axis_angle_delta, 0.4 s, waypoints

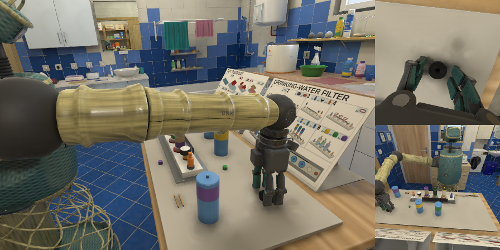R 902 -367 36, 0 0 -100, 2 -100 0, 60. Base. Camera 671 -818 431, 4 93 -37, 100 -6 -5

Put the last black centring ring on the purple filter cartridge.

position: 0.0 0.1 -0.4; gripper: 3.6
base: 0.0 0.0 0.0
